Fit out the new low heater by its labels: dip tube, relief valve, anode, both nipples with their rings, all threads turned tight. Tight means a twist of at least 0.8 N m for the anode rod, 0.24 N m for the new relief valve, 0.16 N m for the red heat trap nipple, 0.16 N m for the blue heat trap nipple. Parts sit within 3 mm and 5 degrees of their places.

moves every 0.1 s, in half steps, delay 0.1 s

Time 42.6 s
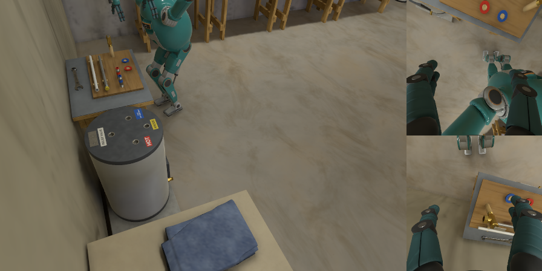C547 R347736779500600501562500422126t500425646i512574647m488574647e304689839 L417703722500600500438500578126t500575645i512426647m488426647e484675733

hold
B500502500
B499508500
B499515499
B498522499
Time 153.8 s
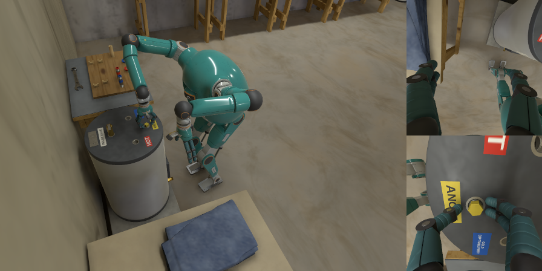C547 R425797552500600500411500455043t500469645i512529647m488529647e405697610 L485743459500600500448500586126t500575645i512426647m488426647e556689480

R500484500t500512498i500492499m500491499
R500466500t500519495i500486497m500485497
R500452500t500499500i500501500m500501500
R500448500t500493502i500505501m500505501
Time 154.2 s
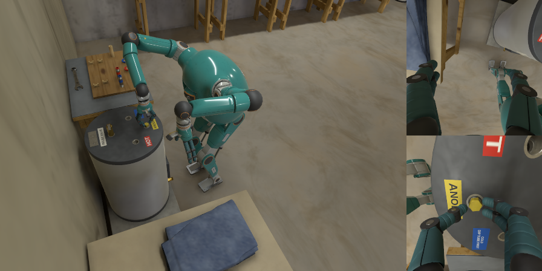C547 R425790552500600500411500455020t500482642i512520645m488519645e405694613 L485743459500600500448500586126t500575645i512426647m488426647e556689480

R500456500
R499474502
R500488500
hold
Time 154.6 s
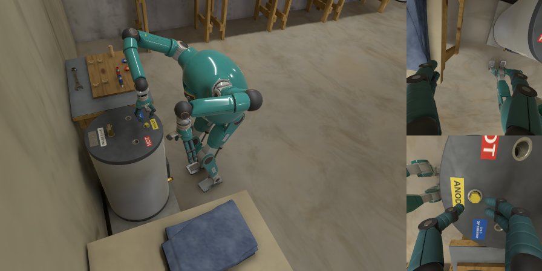C547 R425784552500600500411500454037t500472645i512527647m488527647e405691615 L485743459500600500448500586126t500575645i512426647m488426647e556689480

hold
R500500500
hold
Rt500498501i500502501m500502501
Rt500487503i500512503m500512503
Rt500472504i500529503m500529503
Rt500460501i500536501m500536501
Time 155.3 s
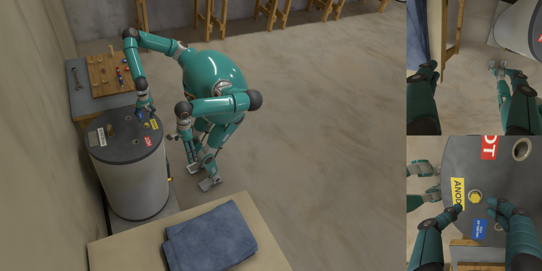C547 R425784552500600500411500454060t500461649i512538650m488538650e405691615 L485743459500600500448500586126t500575645i512426647m488426647e556689480

Rt500465497i500532498m500533498
Ri500522496m500523496
Rt500490497i500513497m500513497
hold
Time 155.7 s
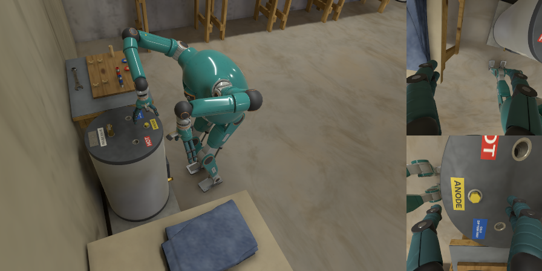C547 R425784552500600500411500454126t500427646i512571647m488572647e405691615 L485743459500600500448500586126t500575645i512426647m488426647e556689480

hold
R497488503t500508500i500492500m500492500
R491472507t500512500i500488500m500488500e504482517
R471450525500494500500i500489500m500489500
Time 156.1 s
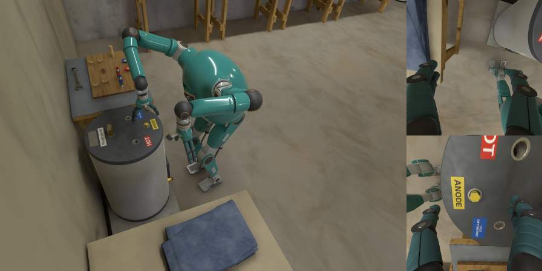C547 R424781552500600500411500454117t500432646i512567647m488567647e406689617 L485743459500600500448500586126t500575645i512426647m488426647e556689480

R450436545500484500500t500509499i500490499m500490499
R428452562500462500500t500507499i500489499m500489499
R413478573501440503500t500506500i500489500m500489500e476514594
R407494577501428503500t500506500i500488500m500488500e479522591
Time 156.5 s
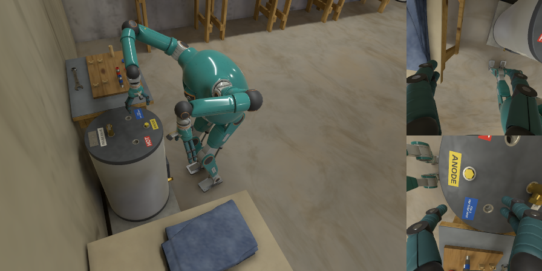C547 R407771567499600500432499427092t500443646i512552646m488552647e402689636 L485743459500600500448500586126t500575645i512426647m488426647e556689480

R409498578502422501500t500507500i500487496m500487496e483528586
R409500578503420503500t500507500i500488493m500488493e489530582
R409500578503420503500t500508500i500487486m500487486e494530575
R407500577503420503500t500508498i500488487m500488487e499528568
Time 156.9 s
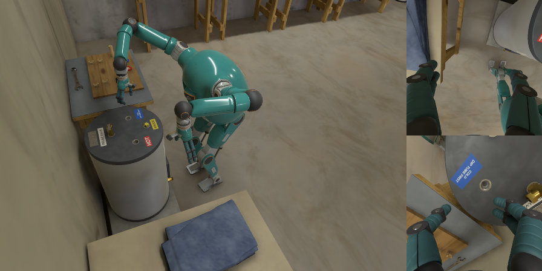C547 R389771582498600500478500402071t500450646i512538640m488537640e399695655 L485743459500600500448500586126t500575645i512426647m488426647e556689480

R407500577503420503500t500509495i500489491m500489491e503522562
R409502578504418501500t500509491i500495496m500495496
R409500578504418501500t500510488i500497499m500497499
R409500578503420503500t500512488i500497500m500497500
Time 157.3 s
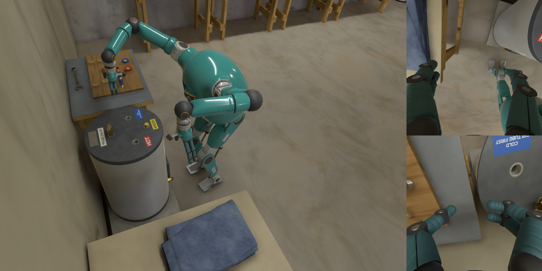C547 R366771602498600500545501411047t500464635i512528631m488528631e400701667 L485743459500600500448500586126t500575645i512426647m488426647e556689480

R410500576503420503500t500510492i500497500
R407500577504418501500t500508496e500514515
R410500576504418501500t500497504i500498499m500498499e499512508
R409500578503418503500t500501502i500494498m500494498e495514502
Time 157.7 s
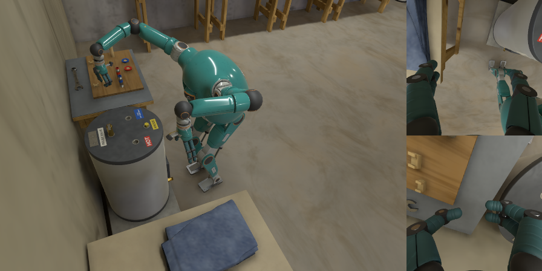C547 R348771617497600500584502446037t500471630i512525630m488525631e400705672 L485743459500600500448500586126t500575645i512426647m488426647e556689480

R410500576503420503500t500502499i500499500m500499500e492516493
R416500570505432504500i500501501m500501501
R429502560505446504500t500503498
R452498539501468503500
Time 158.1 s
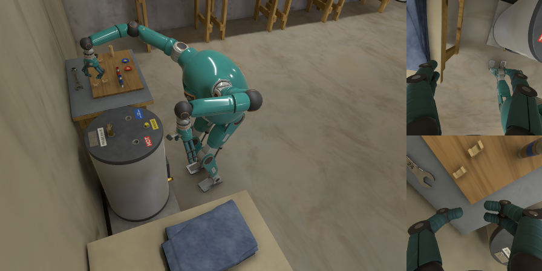C547 R330771633496600500600504494034t500473629i512524631m488524631e398709669 L485743459500600500448500586126t500575645i512426647m488426647e556689480

R476500518m500501500
R491500507502496501500
hold
R500500500
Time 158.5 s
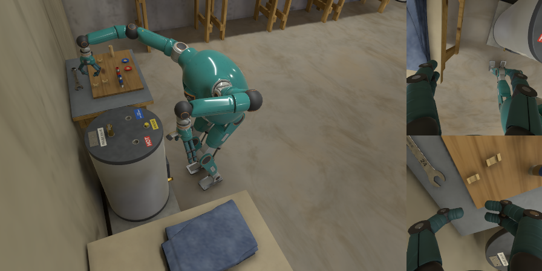C547 R327771635496600500600504500034t500474630i512525631m488525631e397710667 L485743459500600500448500586126t500575645i512426647m488426647e556689480

hold
hold
B499497501
B498493503
B497488506
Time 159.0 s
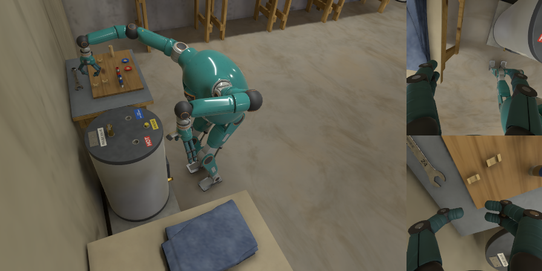C547 R326771635496600500600504500034t500474630i512525631m488525631e396710668 L485743459500600500448500585126t500575645i512426647m488426647e556689482

B496484508
B495480509
B493476511
B492472513
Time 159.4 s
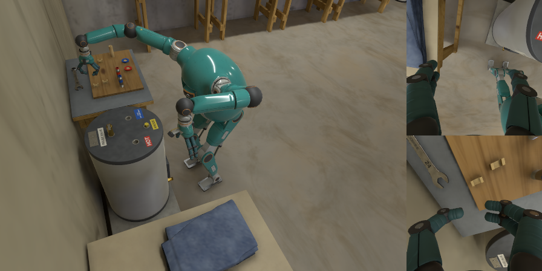C547 R323771638496600500600504502034t500474630i512525631m488525631e392710673 L486743466500600500446500584126t500575645i512426647m488426647e557689491

B492469515
R499500502 B492467516
B491465516
B490464516
